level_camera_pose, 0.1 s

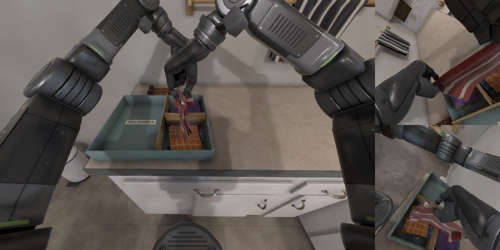R -16 189 311, 1 100 -1, -100 1 0, 0, tips 15 41 123, 21 55 125, 6 45 63, -10 43 56, -22 42 51. L -15 188 496, 1 99 17, -100 0 1, 0, tips 16 -40 123, 18 -54 124, 7 -45 63, -10 -43 56, -22 -42 51. Base. Head 0 42. Camera 430, 0 70 72, 100 0 0
R496547328501600499400501500000t500500500i500500500m500500500r500500500l500500500 L496547374501599517400500501000t500500500i500500500m500500500r500500500l500500500 B500500500 E500500

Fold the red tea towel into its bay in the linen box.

Rt502516494i499482492l501499500 L497547374500599517400500501000t501482493i502515494m500500501l501500501 B502530501
